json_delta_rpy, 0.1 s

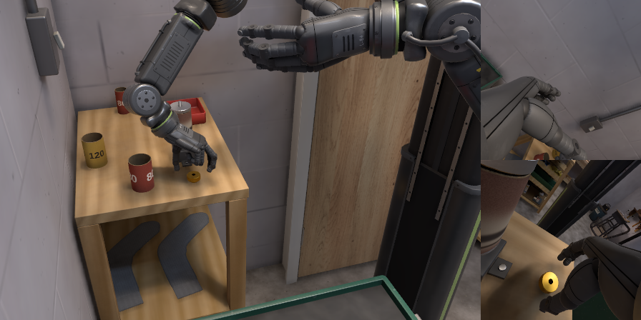R 441 -285 899, 0 0 -100, -86 51 0, 63, tips 12 2 105, 20 77 106, 6 77 105, -8 34 55, -18 33 49. L 478 58 1325, 17 -99 2, -95 -16 28, 81, tips 13 10 103, 18 -89 104, 3 -89 105, -11 -90 102, -24 -88 86. Base. Camera 811 509 1474, -45 -71 -54, -85 53 0

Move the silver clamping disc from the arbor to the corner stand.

{"right": {"position": {"x": -0.2, "y": -0.8, "z": 16.0}, "rotation": {"roll": -0.1, "pitch": -0.1, "yaw": -4.8}}}
